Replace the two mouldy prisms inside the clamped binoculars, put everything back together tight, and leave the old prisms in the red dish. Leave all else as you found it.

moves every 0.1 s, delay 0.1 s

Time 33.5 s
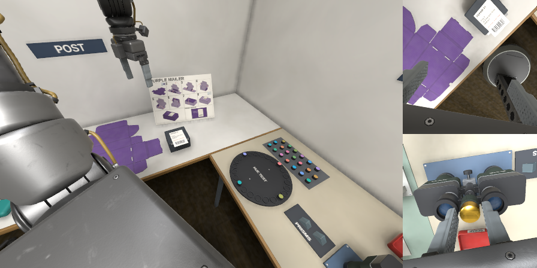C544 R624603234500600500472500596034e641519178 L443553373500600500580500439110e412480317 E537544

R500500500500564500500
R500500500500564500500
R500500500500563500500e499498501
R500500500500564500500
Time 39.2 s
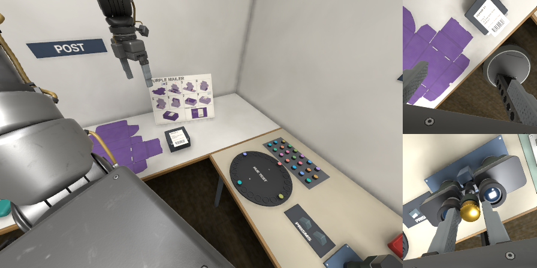C544 R624602234500600500494500400033e641519178 L443553373500600500580500439110e412480316 E537544

R500501500500564500500e500499499
R500500500500564500500
R500500500500564500500
R500500500500563500500e499499500
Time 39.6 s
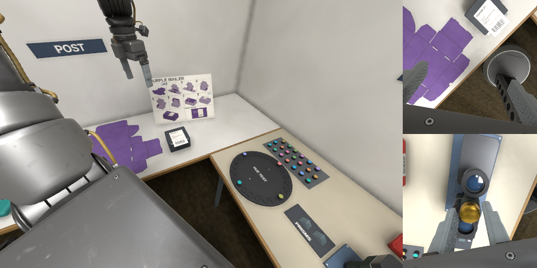C544 R624602234500600500418500443033e641520178 L443553373500600500580500439110e412480317 E537544

R500500500500563500500
R500499500500564500500e499497500
R500500500500564500500
R500500500500563500500
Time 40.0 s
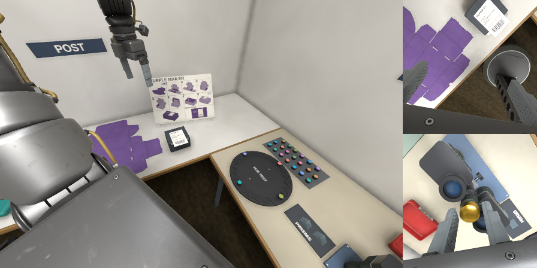C544 R624602234500600500404500527033e641519178 L443553373500600500580500439110e412480317 E537544

R500500500500560500500e499499500
R500500500500551500466
R500500500500532500500
R500500500500513500500
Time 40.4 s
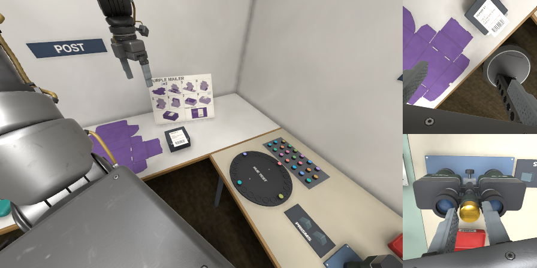C544 R624602235500600500450500587030e641519177 L443553373500600500580500439110e412480316 E537544

hold
R500500500500496500500
R500499500500475500500
R500499500500453500500e499498500
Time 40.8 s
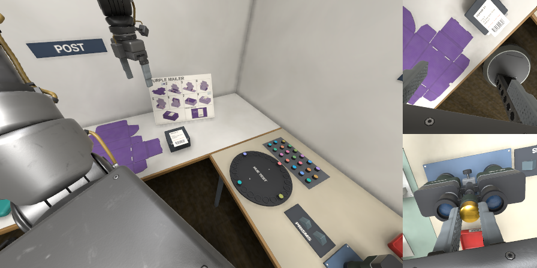C544 R624602234500600500451500587024e641519177 L443553373500600500580500439110e412480316 E537544

R500498500500441500500
R500498500500438500500
R500498500500438500500e500499499
R500498500500438500500
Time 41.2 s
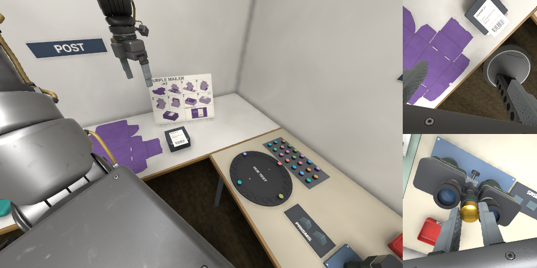C544 R624602234500600500403500524024e641519177 L443553373500600500580500439110e412480316 E537544

R500497500500438500500
R500497500500438500500e500499499
R500497500501438500500
R500497500501437500500e499498498
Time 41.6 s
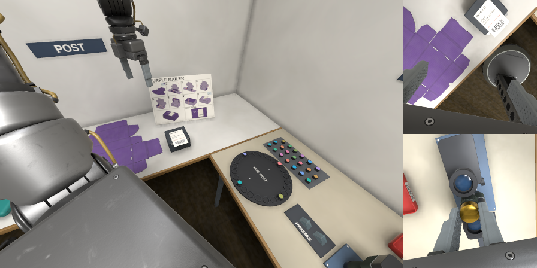C544 R624602234500600500419500441024e641519177 L443553373500600500580500439110e412480316 E537544

R500496500500438500500
R500496500500441500500
R499499500500462500500
R500501499500484500500
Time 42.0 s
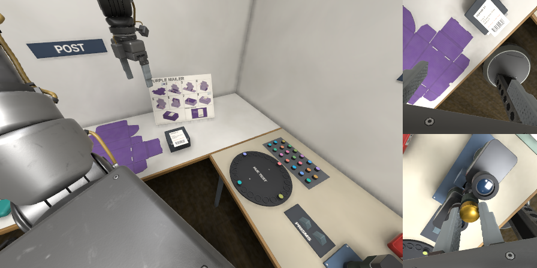C544 R624601235500600500488500401024e641520177 L443553373500600500580500439110e412480317 E537544

R500501499
hold
hold
R500495500
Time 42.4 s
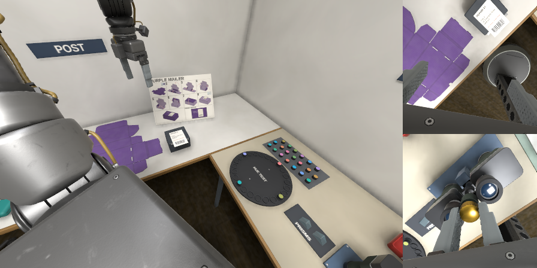C544 R624601234500600500495500400024e641520177 L443553373500600500580500439110e412480317 E537544

R501492501500502500500
R504492507500509500500e497491505
R509496516500517500500
R516504529500521500500
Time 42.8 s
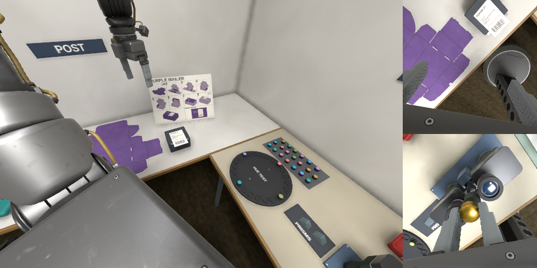C544 R626599237500600500483500401024e641517180 L443553373500600500580500439110e412480317 E537544

R521514539500521500500
R525522545500519500500
R526526546500517500500e504508545
R526528545501515499500e502510545
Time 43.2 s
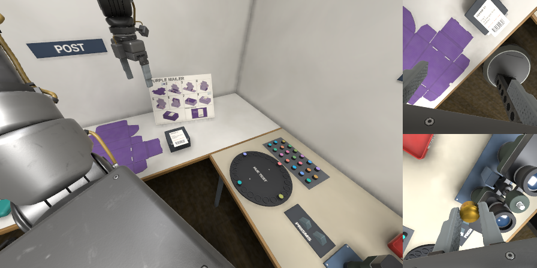C544 R635606254499600499457499410024e642519196 L443553373500600500580500439110e412480316 E537544

R524528544501514499500
R524529543501514499500
R524530543501514500500
R524532543501513499500
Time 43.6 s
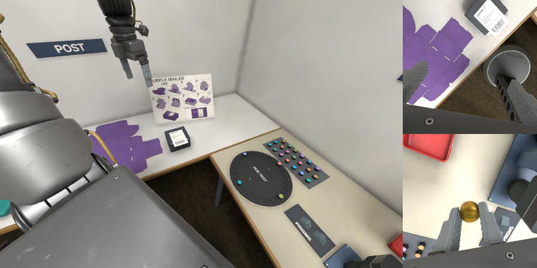C544 R645618272499600500440499420024e643525215 L443553373500600500580500439110e412480316 E537544

R524533543500513499500e495530545
R523534542500514499500e493536545
R522535540500515500500e489535544
R522536538501516500500
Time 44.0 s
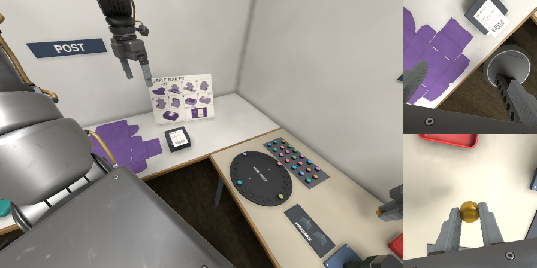C544 R654632288499600499425499434024e639539234 L443553373500600500580500439110e412480316 E537544

R521537536501517499500
R517537530500519499500
R512534522500518499500
R506526512500513499500
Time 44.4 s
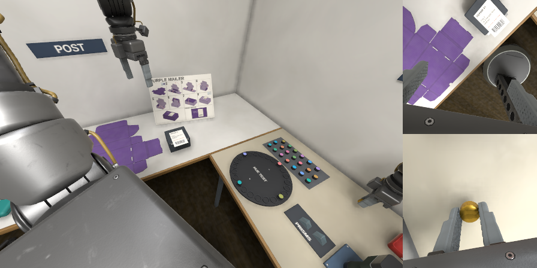C544 R661646300499600500411499454024e630554251 L443553373500600500580500439110e412480316 E537544

R503517504501506499500
R501509500
hold
hold
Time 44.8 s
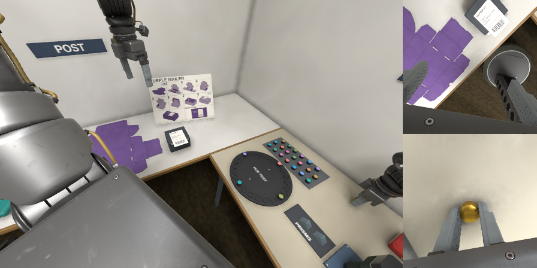C544 R662651302500600501409500459024e629559253 L443553373500600500580500439110e412480317 E537544

hold
R500501500499500500518
hold
hold
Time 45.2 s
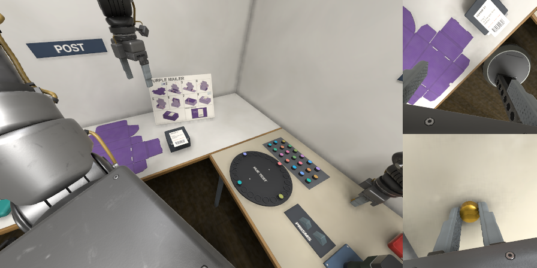C544 R662651302500600500409500459034e629559253 L443553373500600500580500439110e412480317 E537544

hold
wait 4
R500500499
hold
hold
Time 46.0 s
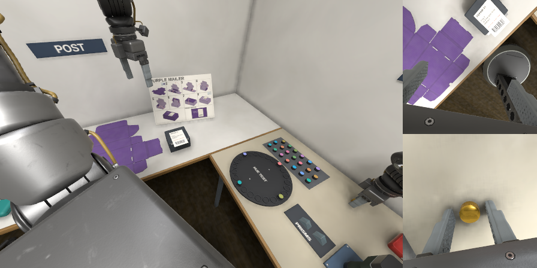C544 R662651302500600500409500459042e629559253 L443553373500600500580500439110e412480316 E537544

hold
R500489500
R499477498
R495463491
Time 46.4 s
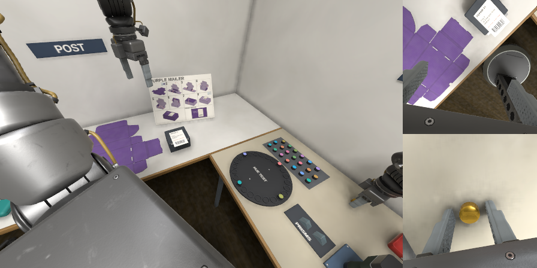C544 R662649301500600500409500459042e630555252 L443553373500600500580500439110e412480316 E537544

R490457481
R485454471
R480457464500500501500
R478461460
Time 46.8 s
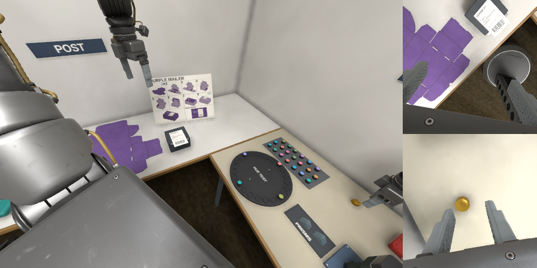C544 R657632293501600500409501459042e639540235 L443553373500600500580500439110e412480316 E537544

R477464459e514469450
R475466456e510470451
R474468454e507473451
R474471454e503474453
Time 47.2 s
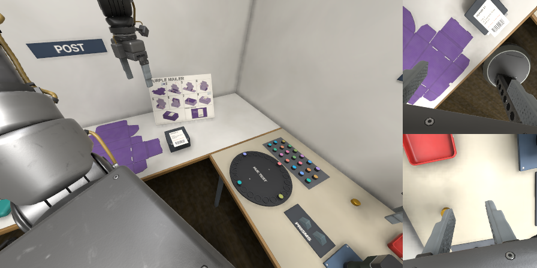C544 R648617276501600501409501459042e643529215 L443553373500600500580500439110e412480316 E537544

R474472453e500474453
R473475452e499480453
R473477451e497483453
R472479450e495485453
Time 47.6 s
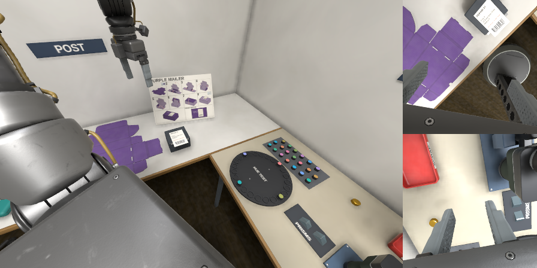C544 R637606258500600501409501459042e643520196 L443553373500600500580500439110e412480316 E537544

R472483451e495490453
R474490455e496498459
R479498462
R487509476
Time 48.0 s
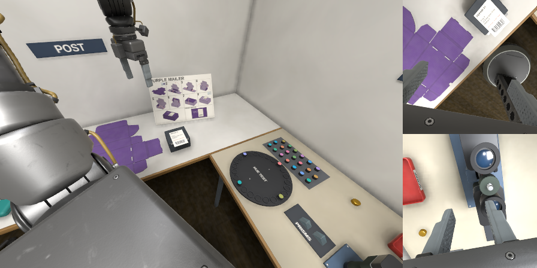C544 R627600239500600501409501459042e642519180 L443553373500600500580500439110e412480317 E537544

R493518488
R497520496
R499517499
R500509500
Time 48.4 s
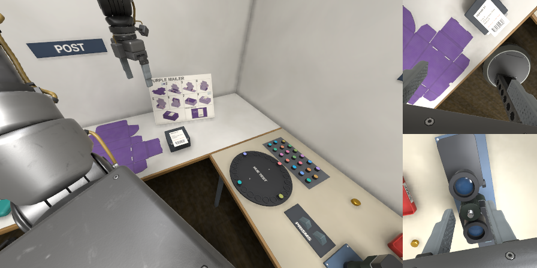C544 R624607234500600500409500459042e643523179 L443553373500600500580500439110e412480316 E537544

R500504500
hold
hold
R500500500500500500460
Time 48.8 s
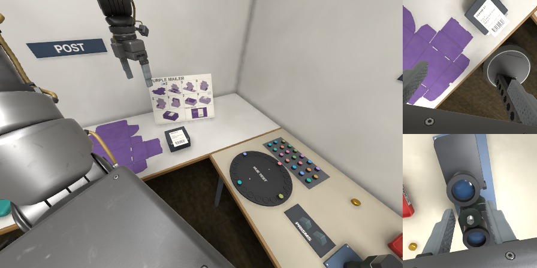C544 R624609234500600500409500459042e643524179 L443553373500600500580500439110e412480316 E537544

R500500500500500500460
R500500499500500500460
R500500499500500500460
hold
R500500500
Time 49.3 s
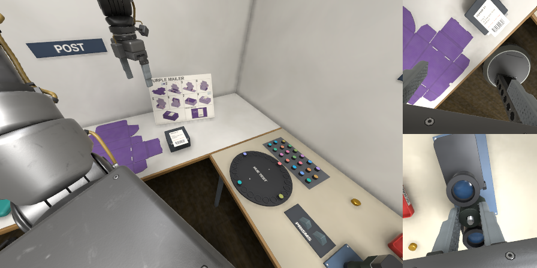C544 R624609234500600500409500459026e643524179 L443553373500600500580500439110e412480316 E537544

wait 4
R500492500
R500483500
R500476500
R501476501e494486495
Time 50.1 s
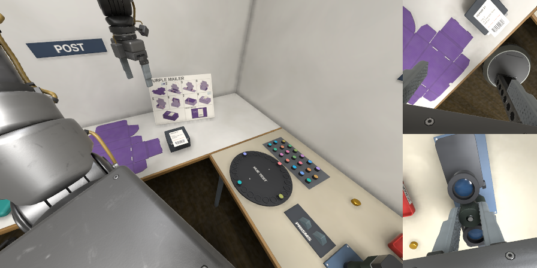C544 R624604234500600500409500459026e642521177 L443553373500600500580500439110e412480316 E537544

R505482505e496488500
R511492512e499493507
R521505521e503499517
R528516529e506504525
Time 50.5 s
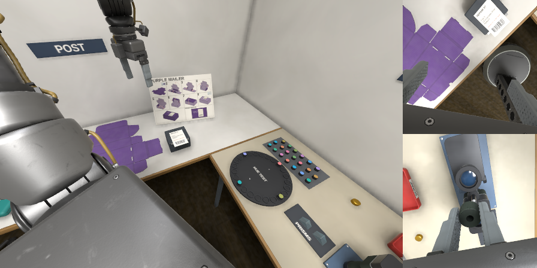C544 R627598238500600500409500459026e642518181 L443553373500600500580500439110e412480317 E537544

R533524533e507508531
R534528534e506509534
R533529533501500499500
R533530533
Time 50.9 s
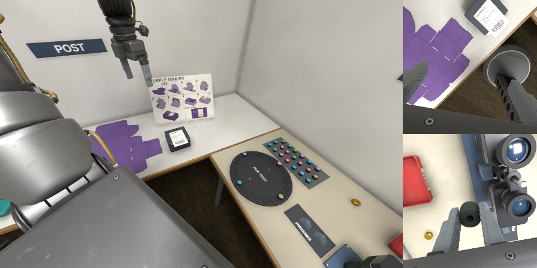C544 R640608250499600499409499459026e644522194 L443553373500600500580500439110e412480316 E537544

R532531533
R533532533
R532533533e503527535
R532534532
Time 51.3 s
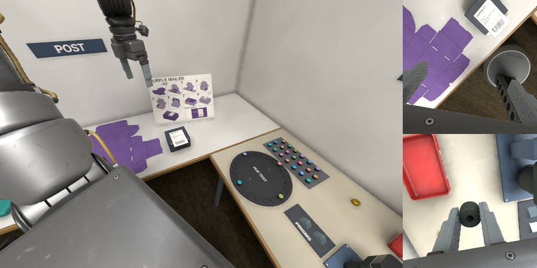C544 R653621264499600500409499459026e645530209 L443553373500600500580500439110e412480316 E537544

R531535531
R531535531e496534539
R529536530e493536540
R527537527e489538542
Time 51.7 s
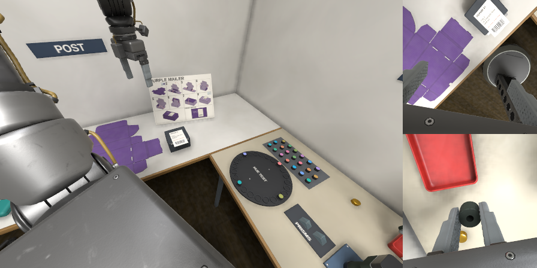C544 R666634276499600500409499459026e643543226 L443553373500600500580500439110e412480316 E537544

R522535523e487535539
R516531516e486532530
R508524509e491524518
R503517503
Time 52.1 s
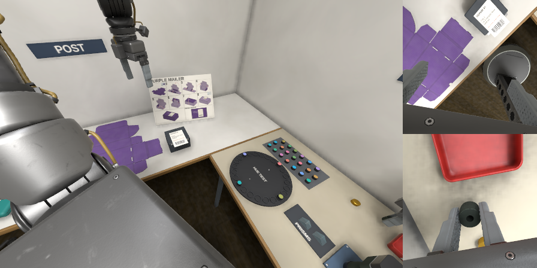C544 R674648284499600500409499459026e638556239 L443553373500600500580500439110e412481316 E537544

R500508500
hold
hold
hold
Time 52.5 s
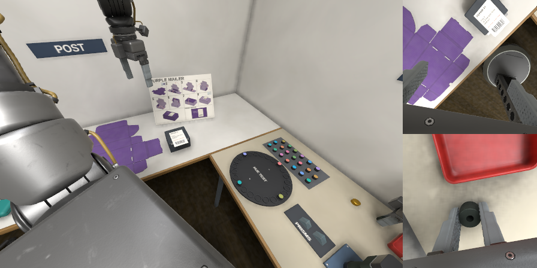C544 R674651285500600500409500459026e638558239 L443553373500600500580500439110e412480317 E537544

R501501500500500500516
hold
hold
hold
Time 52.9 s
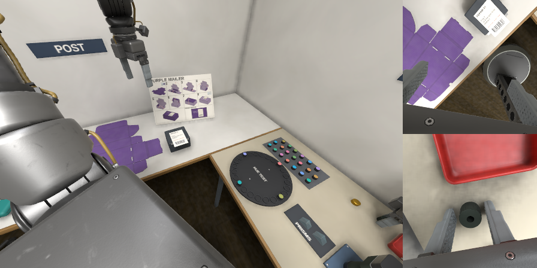C544 R674651285500600500409500459042e638558239 L443553373500600500580500439110e412480316 E537544

hold
R499499500
hold
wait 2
R501490500
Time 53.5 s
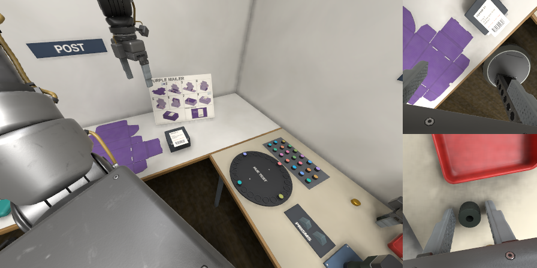C544 R674651285500600500409500459042e638558239 L443553373500600500580500439110e412480316 E537544

R500478499500504500500
R496467496500522500500
R490462490500542500496
R483457482500554500500e514472464
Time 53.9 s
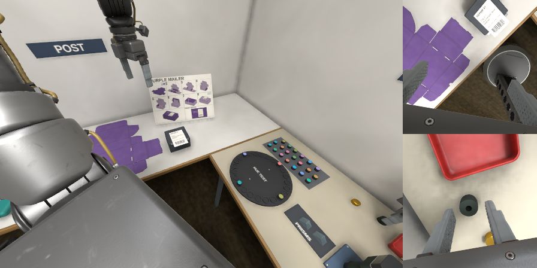C544 R672640283500600500401500487038e641551233 L443553373500600500580500439110e412480316 E537544

R477455476500555501500e513464458
R472457471500551501500e509460458
R469459468499548501500e506463456
R466462466499545501500e502465458
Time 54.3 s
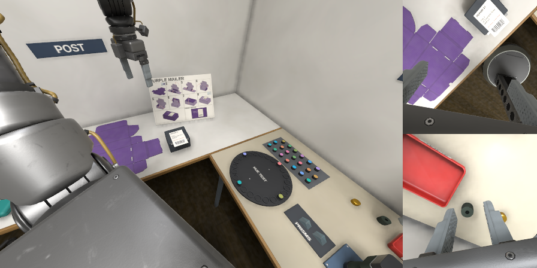C544 R662622272501600501417500555038e645536216 L443553373500600500580500439110e412480317 E537544

R465463466499544501500e499466459
R465466464499544501500e497470460
R464468463499544501500e495472461
R463472462499545501500e494477462
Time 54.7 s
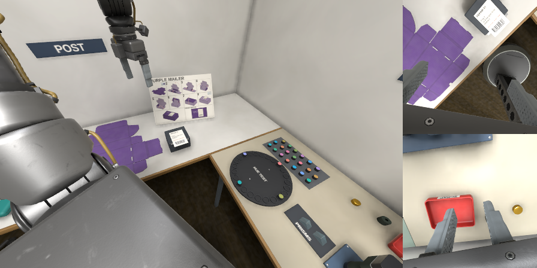C544 R648608258501600501464500593038e644523199 L443553373500600500580500439110e412480317 E537544

R462474462499547501500e492478462
R461479461499551502500e493485462
R461485461499556502500e494492464
R465497465499560501500
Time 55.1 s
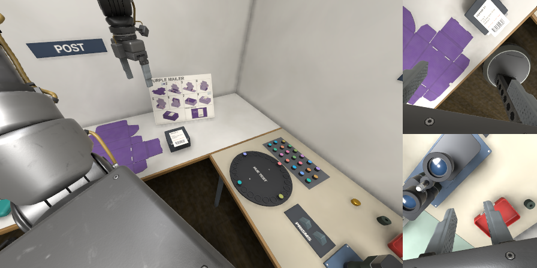C544 R633599243501600501533499594038e642518184 L443553373500600500580500439110e412480316 E537544

R472509471499560501500
R482522481499552502500
R490530490499541502500e506515499
R495528496499524501500e505511504
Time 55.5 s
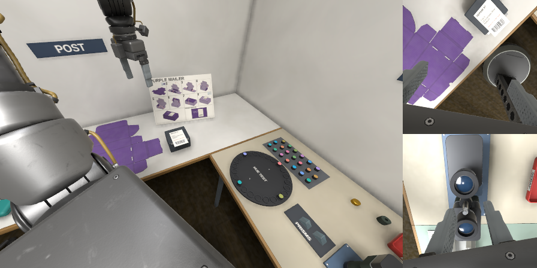C544 R625606235500600500588500548038e643523179 L443553373500600500580500439110e412480317 E537544

R498519499
R499509500500502500500
R499504500500500500462
hold
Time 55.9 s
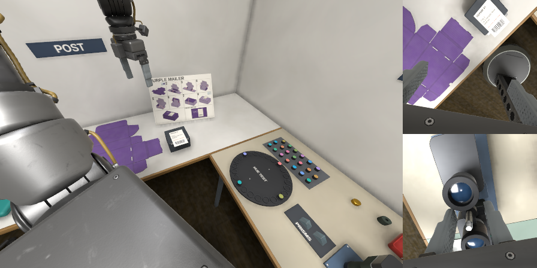C544 R624611234500600500592500540038e644525180 L443553373500600500580500439110e412480316 E537544

hold
hold
hold
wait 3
R500491500
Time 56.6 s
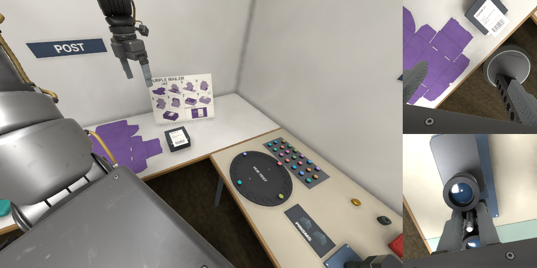C544 R624612234500600500591500540019e644525180 L443553373500600500580500439110e412480316 E537544

R500481500
R500471500
R501467500
R504472504
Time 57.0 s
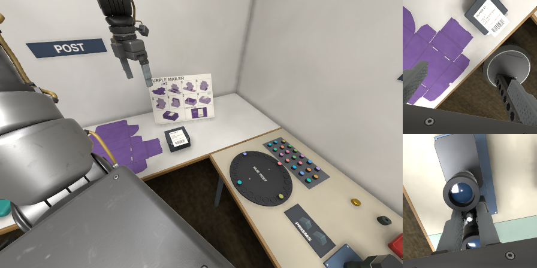C544 R624603234500600500591500540019e642520177 L443553373500600500580500439110e412480316 E537544

R508484509
R515502518e501495515
R521518524e505502523
R525532528e508510528
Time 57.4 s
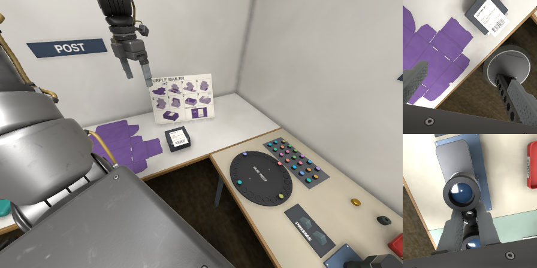C544 R628600239500600500591500540019e642518183 L443553373500600500580500439110e412480317 E537544

R524539528e509517530
R523544526e509521530
R521546524e508523529
R519549522e509531526
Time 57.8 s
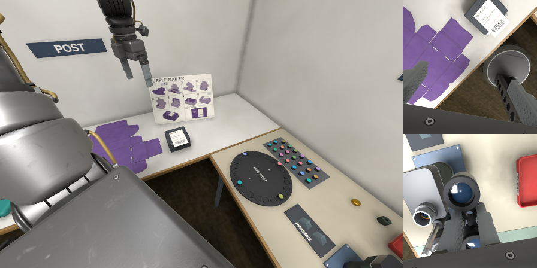C544 R638616250499600499591501540019e645526195 L443553373500600500580500439110e412480316 E537544

R516550520e508534524
R514552516e507537521
R511551513e506538515
R507545508e504534511
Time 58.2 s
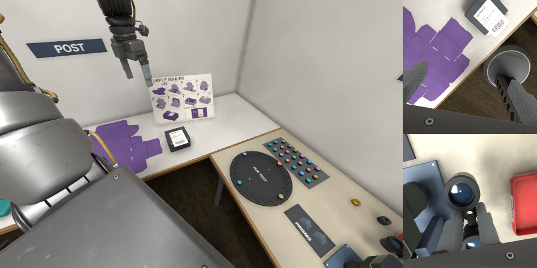C544 R644636258500600499591501541019e648541205 L443553373500600500580500439110e412480316 E537544

R504539504
R501527502
R499518501
R500508500
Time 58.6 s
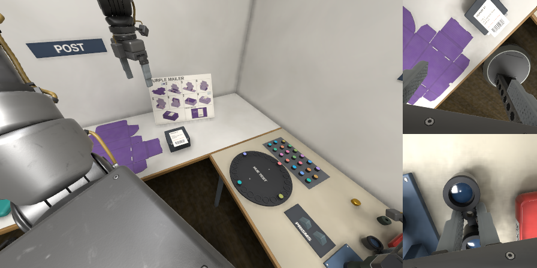C544 R646650260500600500591500541019e648549208 L443553373500600500580500439110e412480316 E537544

hold
hold
hold
R500500500500500500519
hold
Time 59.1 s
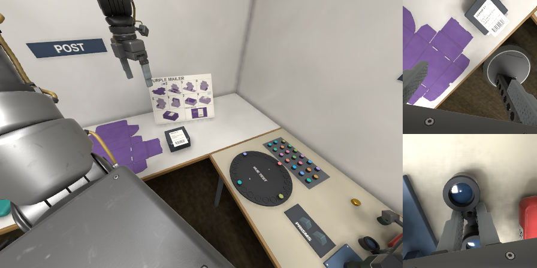C544 R646651259500600500591500540019e648549208 L443553373500600500580500439110e412480316 E537544

hold
hold
hold
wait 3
R499489500500501500500
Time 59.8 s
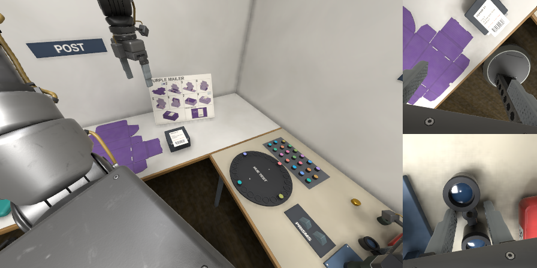C544 R646651259500600500591500541038e648549208 L443553373500600500580500439110e412480316 E537544

R499477499500504500497
R497461498500510500500
R493451495500516500500
R488444492500520500500e498470481
